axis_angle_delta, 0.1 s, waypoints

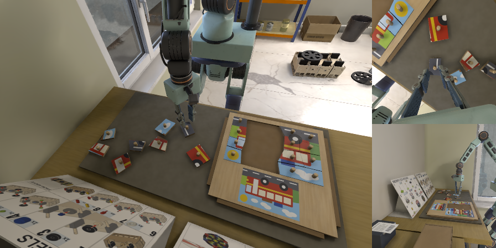R 444 -14 81, 1 2 -100, 83 -55 0, 31. Base. Camera 825 151 576, -57 -25 -78, -32 94 -7

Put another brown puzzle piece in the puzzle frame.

position: 0.0 -0.4 -0.4; rotation: -0.45 0.03 0.89 1.1
base: 0.1 0.0 0.0
